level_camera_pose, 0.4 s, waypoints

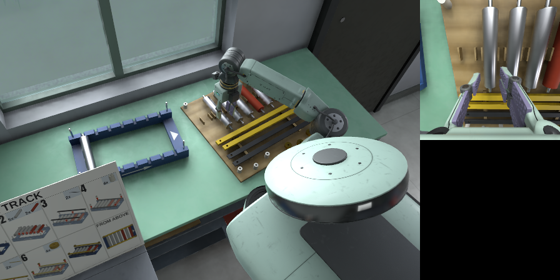R 108 1012 853, -1 100 0, 83 1 56, 39. Base. Camera 1083, 4 81 58, 100 -5 0
R527753463499600500583501556039 B500500500

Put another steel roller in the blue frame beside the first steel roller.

R527761463500600500582500557039
